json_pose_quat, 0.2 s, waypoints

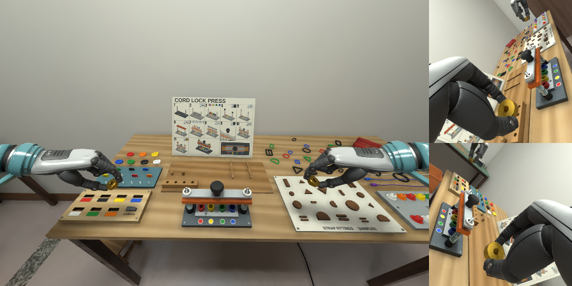R 445 -262 204, 15 34 -93, 38 85 38, 12, tips 15 28 124, 15 66 125, 6 45 63. L 439 263 203, 15 -34 -93, -38 85 -37, 12, tips 15 -27 124, 16 -64 125, 7 -44 63. Base. Head 0 35. Camera 199 0 497, 81 0 -58, 0 -100 0
{"right": {"position": [0.445, -0.262, 0.204], "rotation": [0.040, 0.205, 0.960, 0.188], "gripper": 0.012, "thumb": [0.015, 0.028, 0.124], "index": [0.015, 0.066, 0.125], "middle": [0.006, 0.045, 0.063]}, "left": {"position": [0.439, 0.263, 0.203], "rotation": [0.039, -0.205, 0.960, -0.186], "gripper": 0.012, "thumb": [0.015, -0.027, 0.124], "index": [0.016, -0.064, 0.125], "middle": [0.007, -0.044, 0.063]}, "base": [0.000, 0.000, 0.000], "head": [-0.001, 0.619]}

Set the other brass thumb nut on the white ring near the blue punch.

{"right": {"gripper": 0.000, "thumb": [0.017, 0.045, 0.119], "index": [0.017, 0.050, 0.120], "middle": [0.006, 0.045, 0.062]}, "left": {"gripper": 0.000, "thumb": [0.018, -0.045, 0.119], "index": [0.018, -0.046, 0.119], "middle": [0.007, -0.045, 0.063]}, "head": [-0.002, 0.622]}
